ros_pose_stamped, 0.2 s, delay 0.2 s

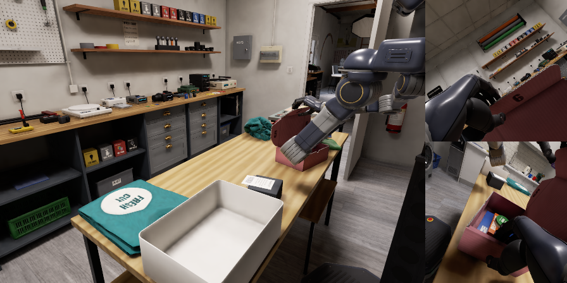R 449 -174 861, -20 19 -96, -8 97 21, 28, tips 15 25 125, 21 68 126, 4 68 125, -13 69 122, -28 70 110. L 466 -13 1079, 79 8 -61, -60 -6 -80, 24, tips 15 -27 125, 21 -67 126, 4 -66 126, -12 -67 122, -28 -68 109. Base. Camera -311 983 1336, 80 -50 -33, -53 -85 -1
right_pose: {position: {x: 0.4495, y: -0.1736, z: 0.8606}, orientation: {x: 0.051, y: -0.989, z: -0.102, w: 0.093}}
right_gripper: {position: 0.0283}
right_thumb: {thumb_x: 0.0155, thumb_y: 0.0247, thumb_z: 0.1245}
right_index: {index_x: 0.0212, index_y: 0.0680, index_z: 0.1255}
right_middle: {middle_x: 0.0042, middle_y: 0.0680, middle_z: 0.1249}
right_ring: {ring_x: -0.0127, ring_y: 0.0685, ring_z: 0.1220}
right_little: {little_x: -0.0279, little_y: 0.0705, little_z: 0.1096}
left_pose: {position: {x: 0.4660, y: -0.0130, z: 1.0790}, orientation: {x: -0.664, y: 0.601, z: -0.296, w: 0.330}}
left_gripper: {position: 0.0239}
left_thumb: {thumb_x: 0.0148, thumb_y: -0.0274, thumb_z: 0.1248}
left_index: {index_x: 0.0211, index_y: -0.0666, index_z: 0.1258}
left_middle: {middle_x: 0.0043, middle_y: -0.0662, middle_z: 0.1257}
left_ring: {ring_x: -0.0123, ring_y: -0.0672, ring_z: 0.1216}
left_little: {little_x: -0.0277, little_y: -0.0683, little_z: 0.1089}
base: {forward: 0.0000, left: 0.0000, turn_left: 0.000}

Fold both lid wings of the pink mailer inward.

right_pose: {position: {x: 0.4485, y: -0.1825, z: 0.9086}, orientation: {x: 0.037, y: -0.989, z: -0.104, w: 0.097}}
right_gripper: {position: 0.0286}
right_index: {index_x: 0.0212, index_y: 0.0690, index_z: 0.1256}
right_middle: {middle_x: 0.0042, middle_y: 0.0685, middle_z: 0.1249}
right_ring: {ring_x: -0.0126, ring_y: 0.0690, ring_z: 0.1220}
right_little: {little_x: -0.0279, little_y: 0.0715, little_z: 0.1096}
left_pose: {position: {x: 0.4433, y: -0.0091, z: 1.0988}, orientation: {x: -0.669, y: 0.609, z: -0.292, w: 0.310}}
left_gripper: {position: 0.0297}
left_thumb: {thumb_x: 0.0148, thumb_y: -0.0249, thumb_z: 0.1248}
left_index: {index_x: 0.0211, index_y: -0.0696, index_z: 0.1258}
left_middle: {middle_x: 0.0043, middle_y: -0.0686, middle_z: 0.1257}
left_ring: {ring_x: -0.0123, ring_y: -0.0702, ring_z: 0.1216}
left_little: {little_x: -0.0278, little_y: -0.0723, little_z: 0.1089}
